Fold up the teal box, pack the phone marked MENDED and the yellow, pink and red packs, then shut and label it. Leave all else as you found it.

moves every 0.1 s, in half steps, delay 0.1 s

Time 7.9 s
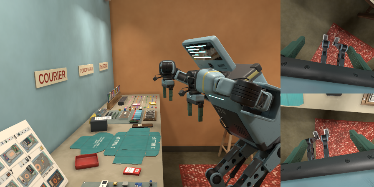C509 R540572635500600501477499597110e556532709 L566581544500600500478500597110e601537476

hold
R500494500e492512498 L500494500e494514499
R502478499e480526492 L500478500e484522501
R500462500e475524485 L500462500e482518505
R500454500e479514483 L500454500e484508509
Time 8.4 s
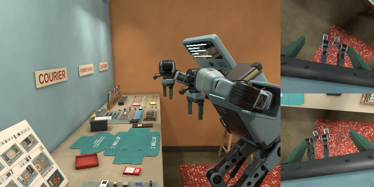C509 R540567635500600500477500597110e553536707 L566576544500600500478500597110e598540476

R500452500e481508479 L500452500e482504510
R500458500e484506480 L500458500e486502512
R500474500e490502485 L500474500e490506510
Re495502493 Le491514508
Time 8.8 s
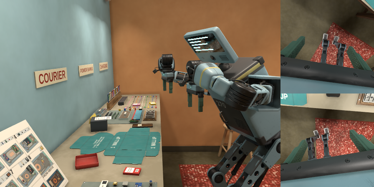C509 R540559635500600500477500597110e550537703 L566567544500600500478500597110e596541478

hold
hold
R500500500
hold
hold
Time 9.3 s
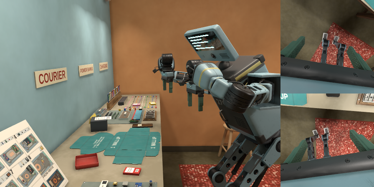C509 R540559635500600500477499597110e550537703 L566568544500600500478500597110e595542479

B504503496
B510509491
B518515484
B525520478
B531525473
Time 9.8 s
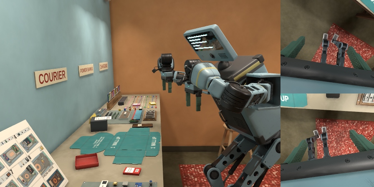C509 R538559634500600500480500598110e549537701 L560567542500600500481500598110e584542474

B535529469
B538532466
B541533463
B543534462
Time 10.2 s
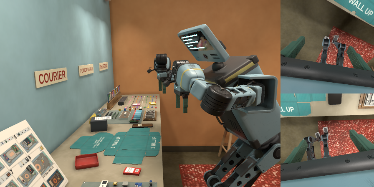C509 R528559629500600500490500599110e546537694 L542567535500600500490500600110e558542466

B543534462
B542534463
B540532464
B536529467
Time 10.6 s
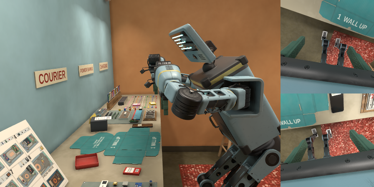C509 R517559624500600500501500600110e542537688 L520568530500600500502500600110e529542459

B531526472
B526521477
B520516482
B513511488
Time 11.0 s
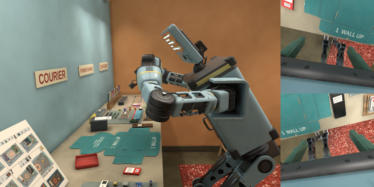C509 R508559622500600501509499600110e539537684 L504568528500600500510500600110e509542457

hold
hold
hold
hold
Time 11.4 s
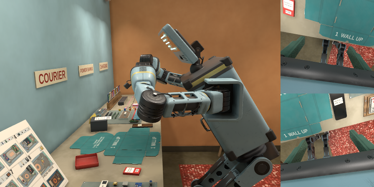C509 R507559622500600501511499599110e538537684 L501568528500600500511500599110e507542457

hold
hold
hold
hold
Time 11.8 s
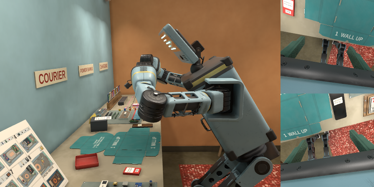C509 R507559622500600501511499599110e538537684 L501568528500600500511500599110e507542457

hold
R498502497500496500500
R493508490497490499500
R486514483496484501500
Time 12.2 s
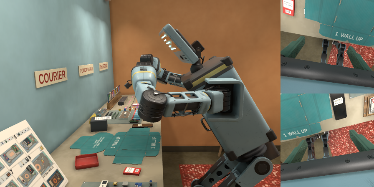C509 R506560621500600500507500600110e538538683 L501568528500600500511500599110e507542457

R478520476494478502500
R474528467491470501500e484514487
R471534459491462501500e481514484
R466538455491456504500e479518480
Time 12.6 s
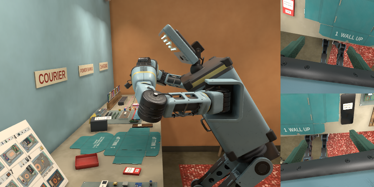C509 R501565615500600494485506599110e534541680 L501568528500600500511500599110e507543457

R465542449489452505500
R464552445487450506500
R463552440487446509500e475534471
R465554439488444511500e477530470
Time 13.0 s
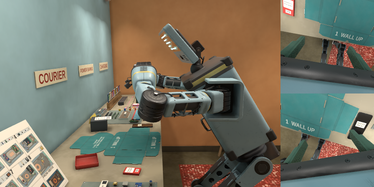C509 R494575603500599485450513586110e529547674 L501568528500600500511500599110e507542457

R467556438486444512500e477534467
R469558438487444514500e481534472
R473556441489446515500e482536471
R476552441490448517500e484536470
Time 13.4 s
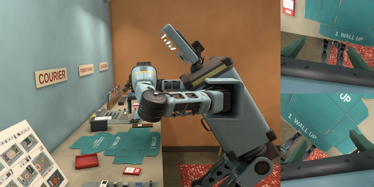C509 R487588590499597476418513556110e524555667 L501568528500600500511500599110e507543457

R481548445490452517500
R485546450491456516500
R488540455493462515500
R491534462494468512500
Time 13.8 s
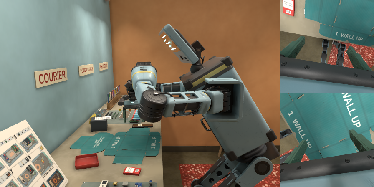C509 R484597578497595469404505526110e521561661 L501568528500600500511500599110e507542457

R494528470495474511500
R495520479496482508500
R496512488498490504500
R499504496499496503500
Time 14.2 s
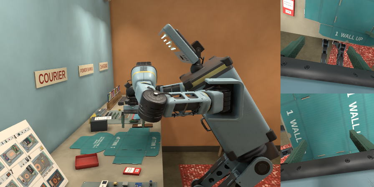C509 R483602574497594466401501512110e521565658 L501568528500600500511500599110e507542457

hold
hold
hold
hold
L492502503502500499500
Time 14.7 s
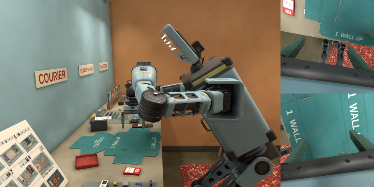C509 R483602574496594466401500511110e521565659 L501568528500600500511500599110e507542457

L478508510503500498500
L461516517505500497500
L443524520508500497500e496510508
L429534520509500496500e496514508
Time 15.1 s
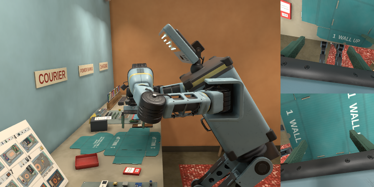C509 R483602574496594466401500511110e521564659 L493571531503600503511496599110e506544458

L416544519509498496500e494522512
L407556513509498499500e491526518
L401562505e493526517
L403568497502500503500e492524520
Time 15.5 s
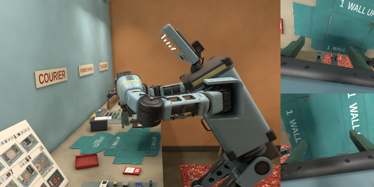C509 R483602574496594466401500511110e521565659 L474582534505599509510490599110e504549462

L409572488501500504500
L420570480499500506500
L432562476497500507500
L447550476496500505500
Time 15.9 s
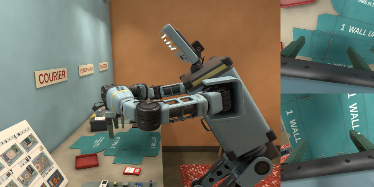C509 R483602574496594466401500511110e521564659 L457596530502600509510491599110e503555465

L465536481
L483520490
L493508497499500503500
L497500499
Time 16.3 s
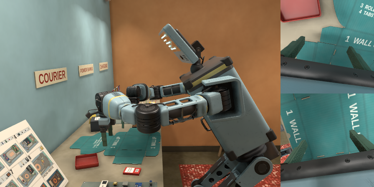C509 R483602573496594466401500511110e521564659 L452602528501600507511493599110e503557466

hold
hold
R500512500500500500495 L500510500500500500491
R500528500500500500485 L501522502500500500469
R501546502 L501540502
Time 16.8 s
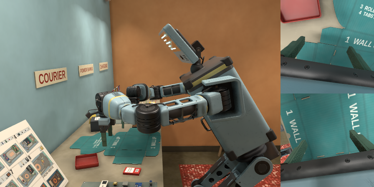C509 R483604573496594466401500511100e521566659 L452603528501600507511493599099e503558466

R501560502500500500495 L499554503499500498471
R501562502 L499562503
R501558502 L501562502500500500495e502522503
R500546500 L500550500
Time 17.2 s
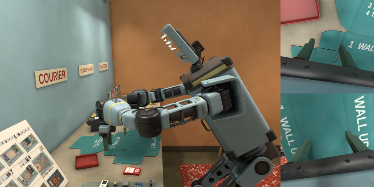C509 R483616574496594466401500511090e523572659 L452614529501600507511493599060e504563467

R500534500 L499536498
R500524500 L500522500
R500528500 L500516500
R500528500502500499500
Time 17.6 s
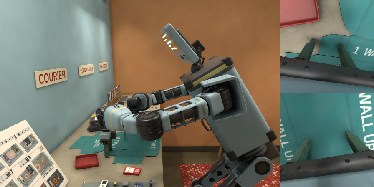C509 R483619574496594465401500511090e524574659 L452620528500600507511493599060e504565467

hold
hold
L500508507502500499497
L500502514
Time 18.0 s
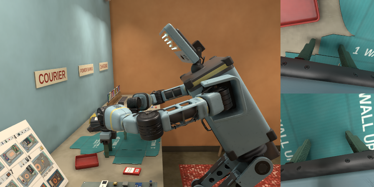C509 R483619574496594465401500511090e524574659 L452620528500600506511494599060e504565468

L501502516503500498497
L500502510503500498497
L497504502502500499497
L498504501503500501497
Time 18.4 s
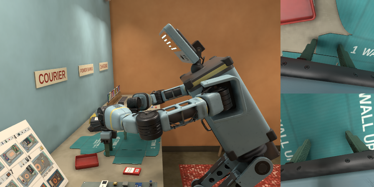C509 R483619574496594465401500511090e524574659 L453620530501600506511494599053e503565469

L498502501503500501497
L498500501502500499497
L497496502500500500497
L498492504500500500497
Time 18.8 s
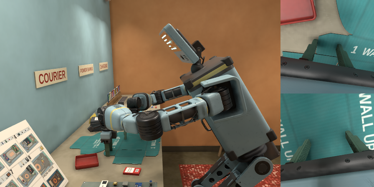C509 R483619574496594465401500511090e524574659 L453620530501600506511494599048e504565469

L498488504502500499497
L497484507502500499497
L498482508
L498480511503502501497
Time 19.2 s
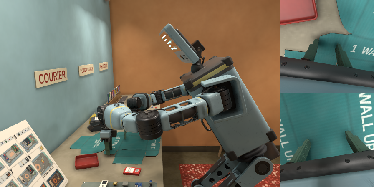C509 R483619574496594465401500511090e524574659 L453617530501600506510494599045e503563469

L499480513
L499480516502500499497
L500482517
L500484517503500501497
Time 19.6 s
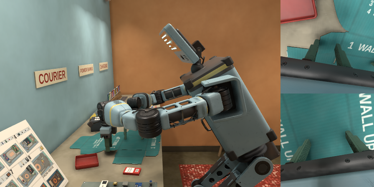C509 R483619574496594466401500511090e524574659 L453613531501600505511495599041e502561470

L499490516
L499498513503502501497
hold
L500506510503502498497
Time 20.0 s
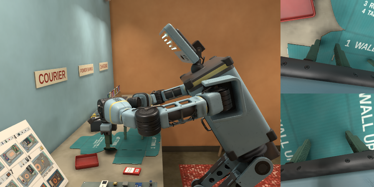C509 R483619574496594465401500511090e524574659 L453610532500600505511495599038e502561470

hold
L498506511
L498506511503500501500
hold
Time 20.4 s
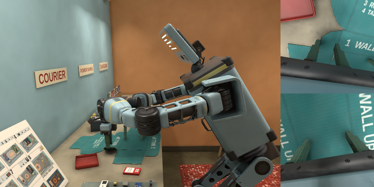C509 R483619574496594466401500511090e524574659 L453610531501600505511495599036e502561470

hold
L500502514
L501496519
L500492524
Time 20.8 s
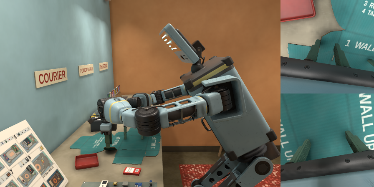C509 R483619574496594466401500511090e524574659 L453610532500600505511495599036e502560470

L502492530
L502494538
L502500542
L503510547e493500525
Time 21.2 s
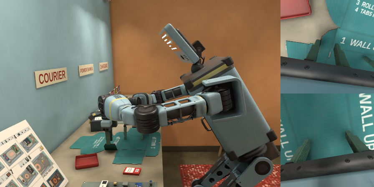C509 R483619574496594466401500511090e524574659 L454606536500600504511496599037e501558474

L503522549506502498500e494504526
L505528560510502498500
L505536567517500496500
L504548558518500495500
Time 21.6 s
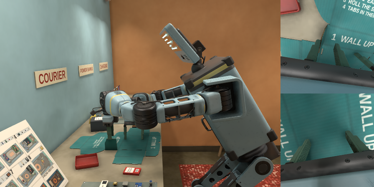C509 R483619574496594465401500511090e524574659 L455602546500600508511492599034e499557481

L501558540517500496500
L499562523515500497500
L498542526517500500500
L499534523514500500500
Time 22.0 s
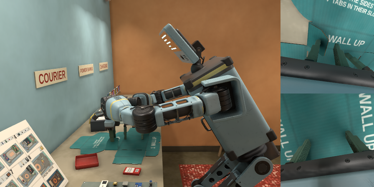C509 R483619574496594465401500511090e524574659 L456612555503598519510481598035e500565483

L499536516510500500500
L498524508506500501500
hold
L497494499499500498500
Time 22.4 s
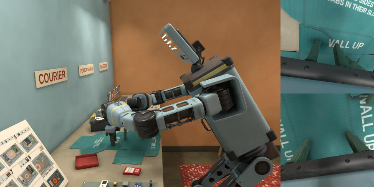C509 R483619574496594465401500511090e524574659 L456617558502597525511475596035e501568482

L498478497494500499500
L498454487490500500500
L501436477487500502505e491454494
L515434465484500501500e495452479
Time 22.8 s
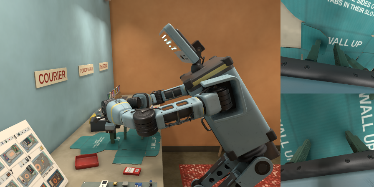C509 R483619574496594465401500511090e524574659 L456610556502598520511480597036e499562482

L534444457484500501507
L557466453488500501500
L577486454492500498506
L590504450
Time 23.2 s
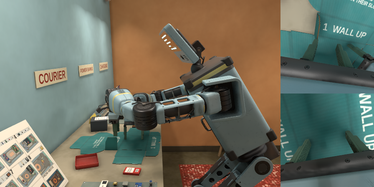C509 R483619574496594465401500511090e524574659 L466599547500599510511490599052e501558472

L592516451
L594526447499500498500e535514424
L593528445497500499505e537510428
L591530445e541510433
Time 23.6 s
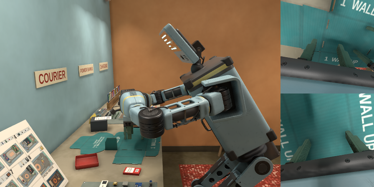C509 R483619574496594465401500511090e524574659 L486602536500600508511492599058e508560456

L586532448498500497500
L573536454
L557542466
L534546479499500498500
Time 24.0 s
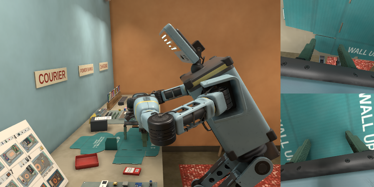C509 R483619574496594465401500511090e524574659 L503609525501600507511493599058e517564445

L516546489
L504540495
L499532498
L497522499
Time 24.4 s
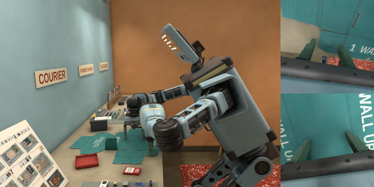C509 R483619574496594465401500511090e524574659 L507617523501600507511493599058e519568443

L497514499
L497508499
L497504499500500500503
L497504499500500500503
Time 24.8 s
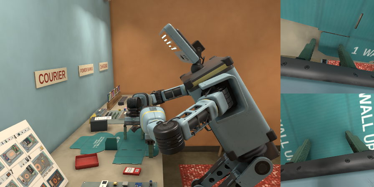C509 R483619574496594465401500511090e524574659 L507620523501600507511493599058e520568443

hold
L497504499
hold
hold
L498502504500500500497
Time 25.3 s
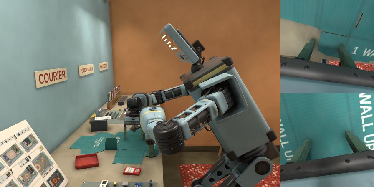C509 R483619574496594465401500511090e524574659 L507620523501600506511493599060e520568443

L498500508
L498500508500500500497
L497502502
L496504501500500500497
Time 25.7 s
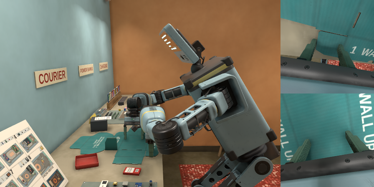C509 R483619574496594465401500511090e524574659 L507619524501600506511494599054e519569444

hold
L498502501502500499497
L498498501
L498494504502500499497
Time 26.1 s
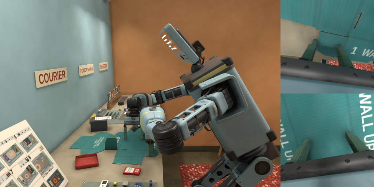C509 R483619574496594465401500511090e524574659 L507619524501600506511494599049e519569444

L498490504
L499488506502500499497
L499486506
L498484508503500501497
